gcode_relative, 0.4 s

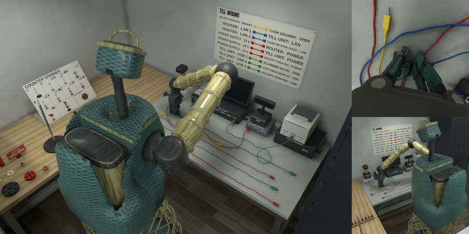R 690 203 24, 1 9 -100, 100 -10 0, 23. Base. Camera -584 -715 1314, 62 44 -65, 56 -83 -3

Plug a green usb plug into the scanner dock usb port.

G91 G1 X-3.5 Y-30.3 Z-0.5
